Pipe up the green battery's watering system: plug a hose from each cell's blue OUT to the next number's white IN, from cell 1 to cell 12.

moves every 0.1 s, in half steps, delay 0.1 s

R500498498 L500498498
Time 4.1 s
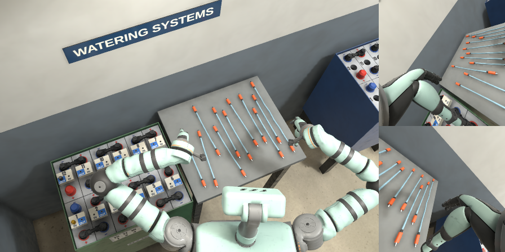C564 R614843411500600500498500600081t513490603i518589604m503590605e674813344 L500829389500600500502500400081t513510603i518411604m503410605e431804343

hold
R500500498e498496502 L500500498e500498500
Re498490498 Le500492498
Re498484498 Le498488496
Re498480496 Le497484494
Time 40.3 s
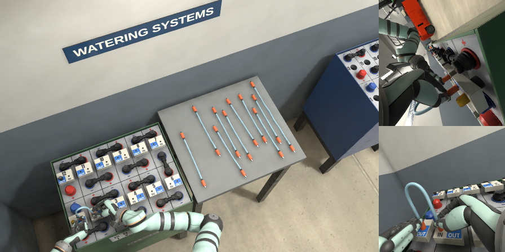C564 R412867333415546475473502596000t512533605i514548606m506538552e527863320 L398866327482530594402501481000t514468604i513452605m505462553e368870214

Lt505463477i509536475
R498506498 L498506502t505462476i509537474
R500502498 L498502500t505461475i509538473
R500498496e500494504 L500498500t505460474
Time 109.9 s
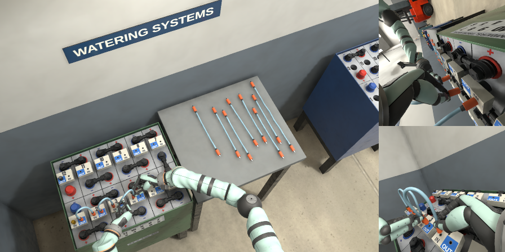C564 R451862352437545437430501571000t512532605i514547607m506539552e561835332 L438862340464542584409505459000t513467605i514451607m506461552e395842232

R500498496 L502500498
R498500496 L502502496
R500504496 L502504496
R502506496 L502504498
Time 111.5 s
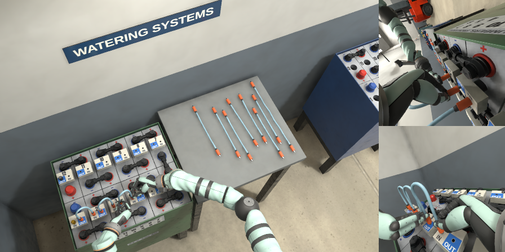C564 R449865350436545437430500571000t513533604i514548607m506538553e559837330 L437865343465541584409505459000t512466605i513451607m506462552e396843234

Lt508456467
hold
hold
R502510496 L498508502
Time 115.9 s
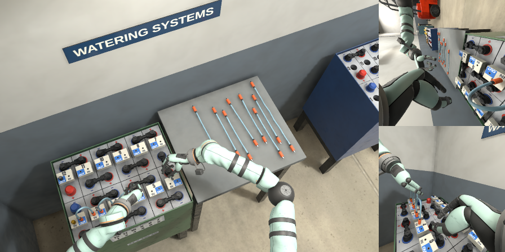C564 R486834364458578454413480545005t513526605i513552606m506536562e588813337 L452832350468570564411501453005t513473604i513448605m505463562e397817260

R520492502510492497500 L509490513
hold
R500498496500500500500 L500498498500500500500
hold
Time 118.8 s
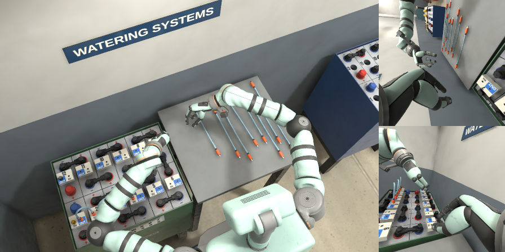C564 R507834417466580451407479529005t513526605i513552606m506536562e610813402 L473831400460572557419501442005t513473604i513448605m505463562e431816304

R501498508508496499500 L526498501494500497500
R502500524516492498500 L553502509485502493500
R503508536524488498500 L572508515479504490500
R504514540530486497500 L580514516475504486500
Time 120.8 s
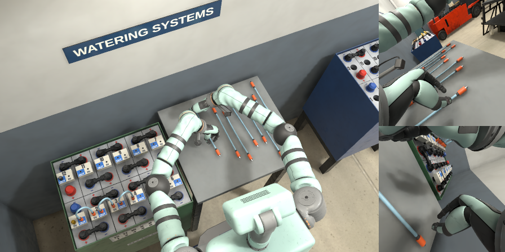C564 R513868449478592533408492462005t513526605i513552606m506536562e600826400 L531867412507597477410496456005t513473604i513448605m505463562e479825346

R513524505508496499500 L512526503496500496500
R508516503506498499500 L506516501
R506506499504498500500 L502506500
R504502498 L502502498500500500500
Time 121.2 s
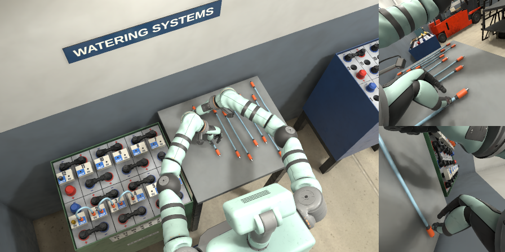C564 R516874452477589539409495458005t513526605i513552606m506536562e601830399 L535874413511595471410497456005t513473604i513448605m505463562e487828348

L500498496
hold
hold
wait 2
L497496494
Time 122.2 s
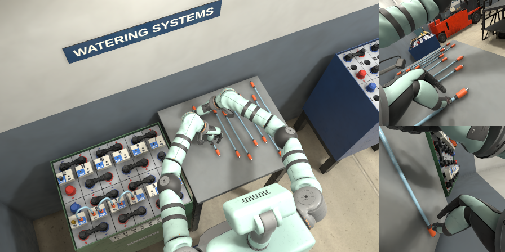C564 R517875452477589539409495458005t513526605i513552606m506536562e601830399 L535874413511595471410497456005t513473604i513448605m505463562e487828348

R493512511500498500500 L503518486
R486530521 L506536477
R487530515500498500500 L502534482
R494520505502498500500 L499522490
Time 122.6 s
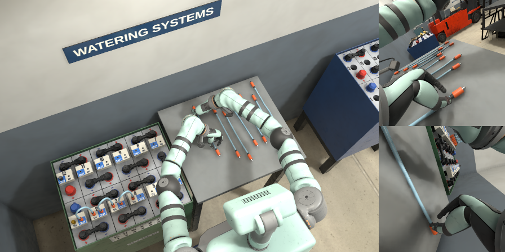C564 R515879455477589538410495457005t513526605i513552606m506536562e595831398 L536879411511595471410497456005t513473604i513448605m505463562e486831347

R500514498502498500500 L501514494
R502508496 L501508494
R502502496 L499504494
Rt501500500
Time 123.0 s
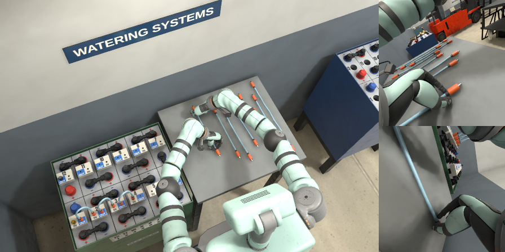C564 R514883456476589539411495455005t512527605i513552606m506536562e591833397 L536882410511595472410498456004t512473604i513449605m505463562e486833346

Rt502500500
hold
Rt502503500i500497500
R500502498t502505500i501495500 Lt501500500
R500504498i501494500
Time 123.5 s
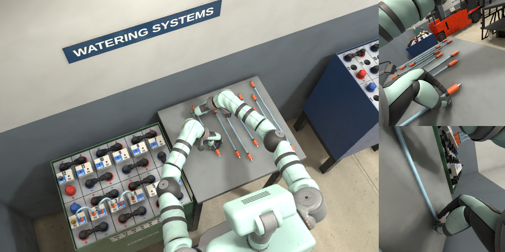C564 R514883456476589539411496456004t511528604i513551606m506536562e591833396 L536882410511595472410498456004t512473604i513449605m505463562e486833346

Rt502505500i501493500
Rt501501500i500496499
Rt502509497i502489496m500500499 Li500498501
Rt503518494i503481492m500500497
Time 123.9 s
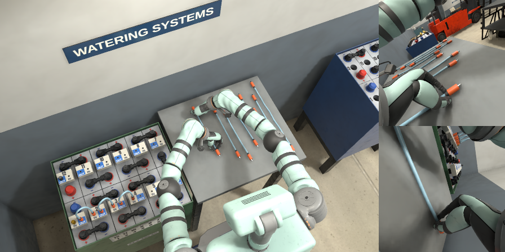C564 R514883456476589539411495455000t511530605i513548607m506536562e590833396 L536882410511595472410498456004t513473604i513449605m505463562e486833346

Rt504523492i504477490
Rm500500497
R502502496t503523491m500500497
R500498498t503523491
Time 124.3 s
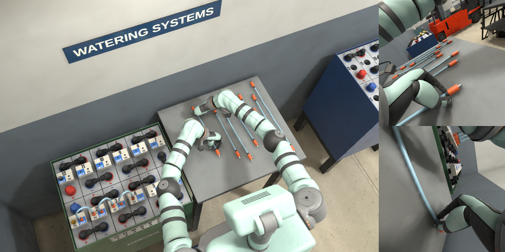C564 R514882456476589539411495456000t511531605i514547607m506537559e590833396 L536882410512595472410498456004t513473604i513449605m505463562e486833346

R500488498m500500497
R500478496
R500476496t503516495i502482493m500500497 Li499496500
R502482496t502511496i501486495
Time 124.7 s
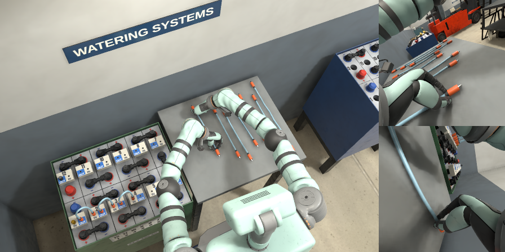C564 R514880456476589539411495456000t511532605i514548607m506537556e592832397 L536882410512595472410498456004t513473604i514450605m505463562e486833346

Ri500486495m500500498 Lt499500500
Rt501512496m500501499 Li498496501
Rm500501499 Lt500499500i499498501
Lt500493498i500505499m500500499
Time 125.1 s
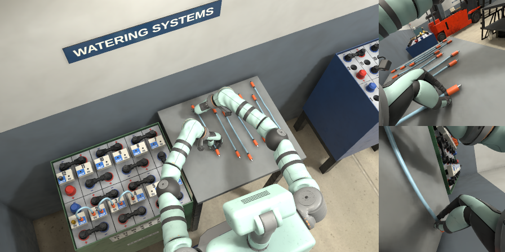C564 R514879456476589539411495456000t510531605i514548607m506537553e592831397 L536882410511595471410498456004t513473604i513449605m505463562e486833346

Lt501487496i502511496m500500497
Li502511496
Lt500499500i500502500m500500497
L498502496t500495498i501506498m500500497
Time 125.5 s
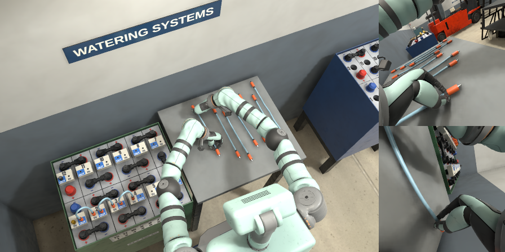C564 R514879456476589539411495456000t510532605i514548607m506538553e592831397 L536883410511595471410498456000t513468603i514451604m505463560e486833346

L498504498t501488496i502512496
L498506498t502484494i503515494m500500497
hold
Lt501485494i502515494m500500497
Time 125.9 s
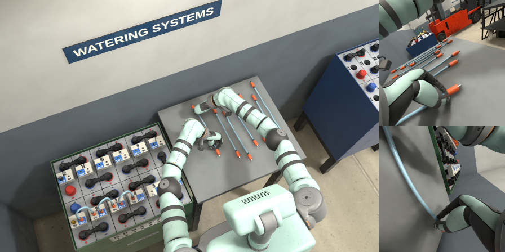C564 R514879456476589539411495456000t510532605i514548607m506538553e592831397 L536883411512595472410498456000t514468603i515451605m505463556e487833346

hold
Lm500500498
Lm500499498
L499504494
L499500494
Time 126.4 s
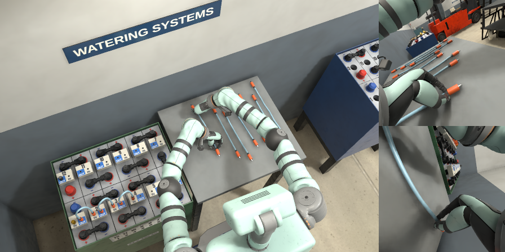C564 R514879456476589539411495456000t510532605i514548607m506538553e592831397 L536883411512595472410498456000t514468603i515451605m505463554e487833346

L498494496
L498490496
L499488494t500487496i500513495
L499490494t499493498i499508497
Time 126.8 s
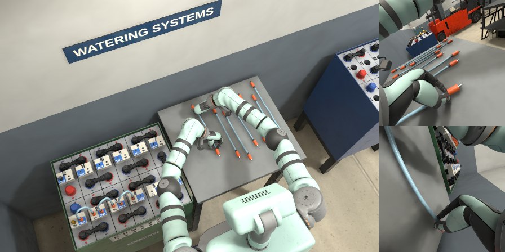C564 R514879456476589539411495456000t510532605i514548607m506538553e592831397 L536882411511595471410497456000t514468603i515451605m505462553e486833346

Lt500495498i500506498
Lt500494498i501507498
hold
R502490496t504518494i503480492 L502490496t501488496i502513496m500500501
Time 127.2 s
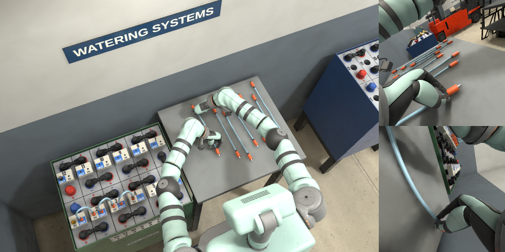C564 R514879456476589539411495456000t510532605i514548607m506538553e593831397 L536881410511595471410497456000t513468604i513450605m505462553e486833346

R502478496500500498500t505525489i504473487 L502478496t502481492i504520491
R503464494496502496500t505525489 L501464494502500504500t502480491
R505452493492502497500i505473487 L503452490507500507500i504520491
R509438491487504495500 L502438484509504513500t502478490i504522489m500500499
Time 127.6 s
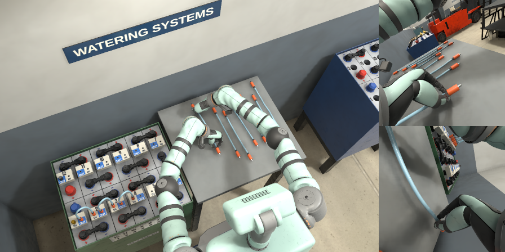C564 R515874456478590537410496456000t510532605i514548607m506538553e593828399 L536876410509596473410496456000t513468604i513451605m506462553e482830346

R513422487483510492500 L500420478512510519500t503474487i505526486
R517416486479514488500 L498414474514512525500t504470483i506530482e473436507
R519420484477516488500t506529486i506468483e497444508 L495418472517514527500t505466479i507533478
R516428482477518490500i506469483 L491426471517514527500t505463475i508536474
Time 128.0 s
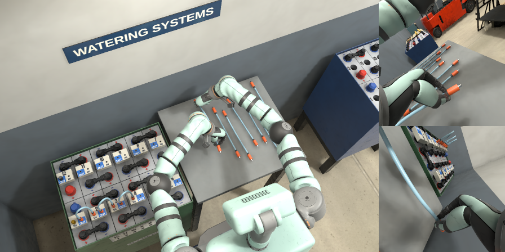C564 R517860454485595527407496463000t510532605i514548607m506538553e595820400 L536862407495598481409488461000t514467604i514451605m506462553e477821347

R516432480477518492500t505527487i505471485 L489430471517512527500t506460471i509539469
R516438478475518492500t505526488 L487436471517512527500
R516440476475520492500t506529486i506469483 L483438469519514526500
R514444475477522492500t505525489i505473487 L477440468518516524500
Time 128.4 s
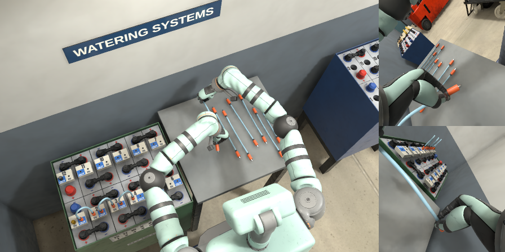C564 R521846450494599511403497477000t510533605i514547607m506538553e597811402 L533847401474596496409474467000t513466603i513451605m506462553e472808346

R509446471479524494500t506529486i506469483 L471442467518516522500
R503454470486524497500t506533482i507465479 L463452467513518515500
R494470475494522499500t508537478i509461474 L457466472505520506500
R490484483498514500500t509540474i510458470 L464480481500516502500
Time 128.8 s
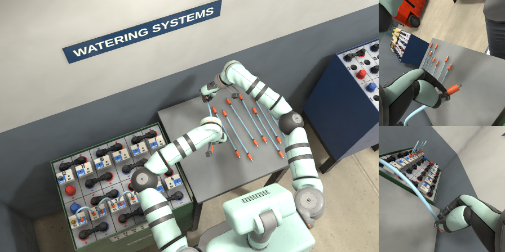C564 R524835444499600496400499495000t510533605i513547607m506538553e601804402 L527835395460591513410464474000t513466603i513451605m506462553e466798342

Rt510543470i511456465 L481490492
R500498496500502500500t508538476i509460472m500500499 Lt506463474i509538472
Rt506532482i507465479m500501498 L500498498t504468481i507534479m500499499
Rt505525489i505471486 Lt503474486i505528485m500499498
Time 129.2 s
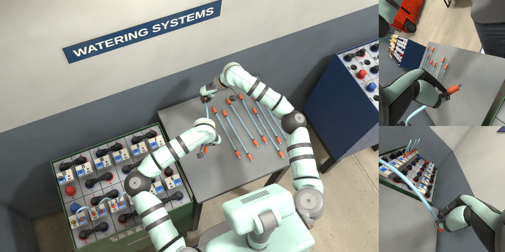C564 R522833442499600496400499502000t510534604i513547607m506538553e603803402 L522833393460590516409463480000t513466603i513451605m506462553e462798340

Rt505524489i505473487 Lt502480491i504522490 B499502499
Rm500500501 Lm500501500 B497508497
B495516493
B492525490
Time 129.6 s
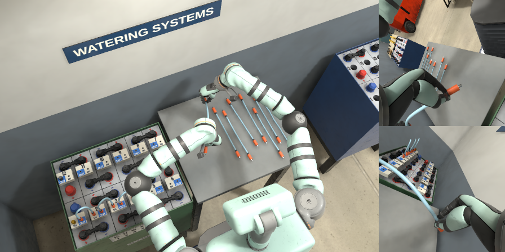C564 R523834442499600495400499502000t510533605i514548607m506539551e602803401 L522834393460590516409463481000t513467604i514451605m506462551e461798339

B489534487
B487541484
B485547481
B483553478
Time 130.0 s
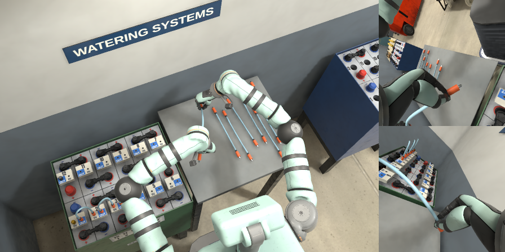C564 R517833433499600496400499506000t510533605i513548607m506538552e596803389 L515833384461590517408463484000t513467604i513451605m506462551e452798333

B481558476
B481561476
B480563475
B480565474
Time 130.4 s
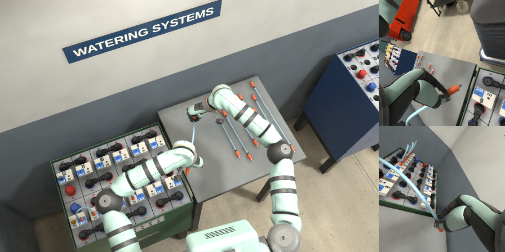C564 R509833418498600496401499513000t510533605i513548607m506538552e584803369 L503833369462590520408463491000t513467604i513451605m506462551e437798323

B480565474
B480564474
B480561475
B482557477
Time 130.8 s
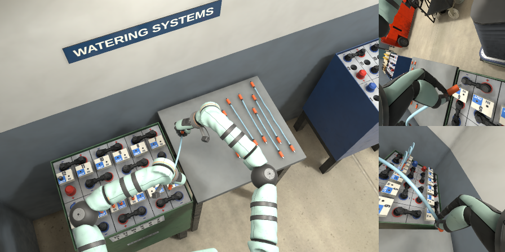C564 R497833402498600496402499521000t510533605i513548607m506538552e568803347 L487833354464590523407463498000t513467604i513451605m506462551e418798313

B483552479
B485547481
B487540484
B489533487
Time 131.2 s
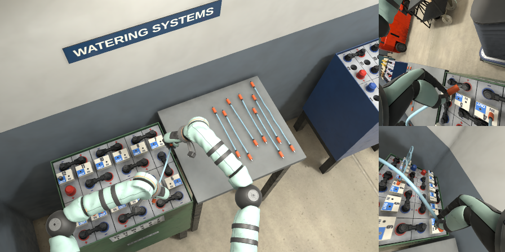C564 R486833389498600496404499527000t510533605i513548607m506538552e554803329 L473833341466590526407463504000t513467604i513451605m506462551e402798306

B492525490
B495516493
B497508497
hold
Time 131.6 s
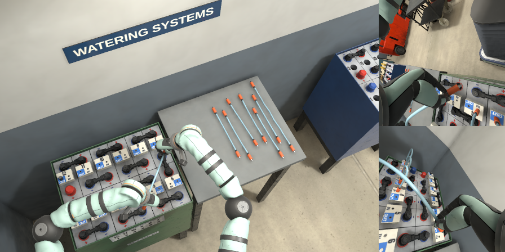C564 R480833383498600496405499531000t510533605i513548607m506538552e546803321 L466833336467590527407464507000t513467604i513451605m506462551e394798303

hold
hold
hold
hold
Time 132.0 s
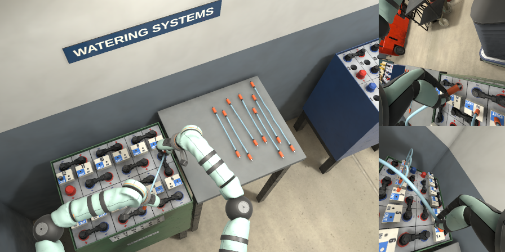C564 R481833383498600496405499531000t510533605i513548607m506538552e546803321 L466833336466590527407463507000t513467604i513451605m506462551e393798303

L498496496
hold
hold
R499498490494506501500 L491498495508502503500
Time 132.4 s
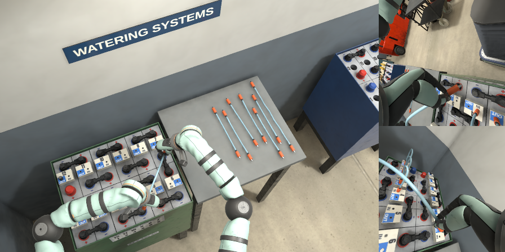C564 R481833383498600496405499531000t510533605i513548607m506538552e546803321 L466833336466590527407463507000t513467604i513451605m506462551e393798303

R498498482486512501500 L481498490517504506500
R498496478480516502500 L475498490525504508500t502477490i504523489m500500501
R498498476476518504500 L473500491531506507500t503473486i505527485
R498500476475520506500 L473504495533504507500t504469483i507531482
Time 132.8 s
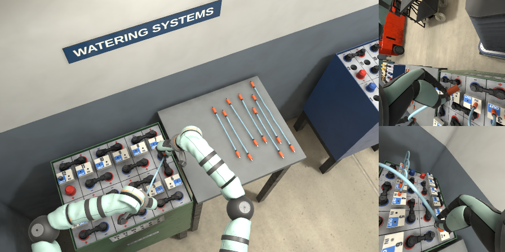C564 R481833380496599487408501538000t510533605i513548607m506538552e547803321 L463833335464585538409459505000t513467604i514451605m506463552e390797301

R500502478475522506500 L476506498533502507500t504466479i507535478
R502504480475522508500 L478506502533502505500t505462475i508537473
R502504480475520510500 L480506502532502503500t507459471i510540469
R502506478475520512500 L482508504532500501500t506461473i509538471
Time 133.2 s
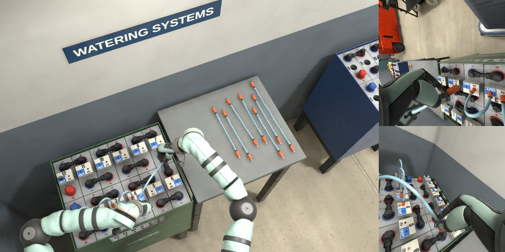C564 R481834375487594469415505552000t510533605i513548607m506538552e550804320 L458835336461571559411455496000t513467604i513451605m506463552e383799299

R500508478475520512500 L482510506534498497500t505466479i508534478m500499499
R498510478475522514500 L485512508532496495500t503473485i506529484
R496512478477522514500 L489512509531494493500t502479491i504523490
R494514476479520516500 L493516513531494491500
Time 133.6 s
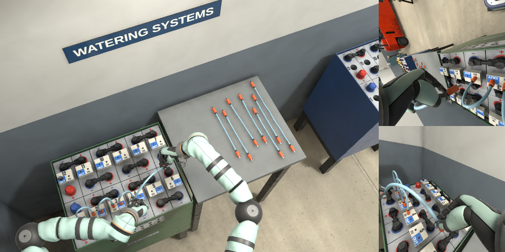C564 R480836370472585455423509564000t510533605i513548607m506538552e555807318 L454837338461555574410458484000t513467604i513451605m506462552e378805297

R489516473480520518500 L498518516529494489500m500500501
R485520471480520520500 L504520518527492487500
R483522473482522520500 L506522518525490486500
R482528476482522520500 L508526517525490484500t502477490i504523489
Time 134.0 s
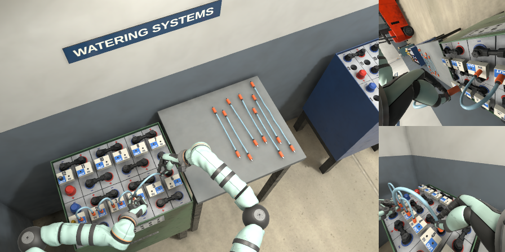C564 R477841364451570448435510575000t510533605i513548607m506538552e564814314 L453842343460540583409473469000t514468605i514452606m506462552e378818296

R480532476484522522500e519532486 L510532517522490480500
R480542478486522521500 L512540517520490478500t503473486i505527485
R480548480488520521500 L511546513518490478500t503475488i505525487
R485552485490516519500 L509550509512492483500t503471485i506529484
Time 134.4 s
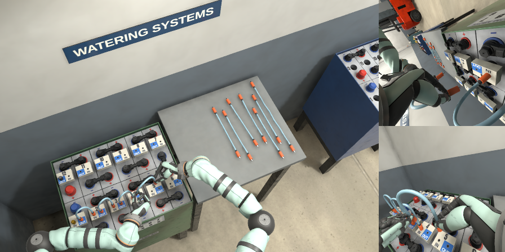C564 R473848360435557450445510583000t510533605i513548607m506538552e567819312 L455848347459533585409490460000t513468605i513452606m506462552e379829295

R491550489493512513500 L505548506507494487500t502477489i504523489
R495542492497508506500 L502540502503496494500
R498530496 L500528500
R498518498 L498516498
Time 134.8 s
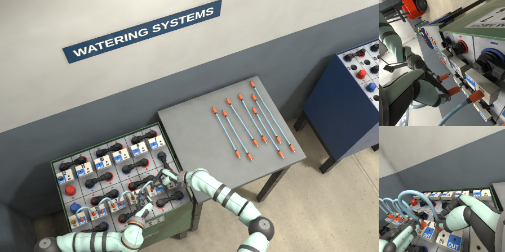C564 R470859359425547454452510587000t510533605i513548607m506538552e568829309 L457859349458532585411502455000t514468605i514452606m506462552e382839292

R498508498 L498508498
R500500498502500498500
L500498498
hold
